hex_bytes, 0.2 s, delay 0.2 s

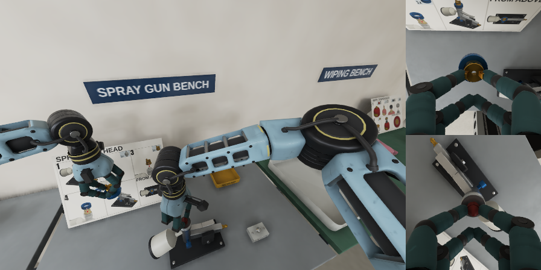R -73 447 223, 0 100 0, -36 0 -93, 12, tips 18 -14 130, 19 14 130, -19 5 130, -19 -5 131. L -289 373 266, 0 100 0, 95 0 32, 18, tips 19 18 130, 19 -16 130, -19 -4 125, -19 5 125. Base. Camera 634, 0 54 84, 100 0 0

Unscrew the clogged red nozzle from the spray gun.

8158668047E77FF274FFF800800800800800800800800800800800800800800800800800800F8D800800800800800800800800800800800800800800800
